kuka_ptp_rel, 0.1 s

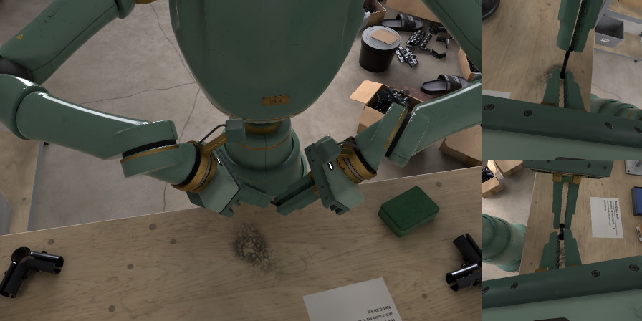R joints 79 51 -75 108 128 -70 -41, 453 -97 168, 0 70 -71, 94 24 23, 9. L joints 74 28 -76 102 -106 60 -41, 453 -54 135, 1 -75 -66, -100 -1 -1, 8. Torso joints 366. Camera 832 -185 759, -61 10 -79, 16 99 -1

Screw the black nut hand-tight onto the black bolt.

R: PTP_REL {A1 1.63, A2 0.18, A3 -2.14, A4 0.02, A5 0.57, A6 1.31, A7 11.83}
R: GRIP(0.0)
L: GRIP(0.5)
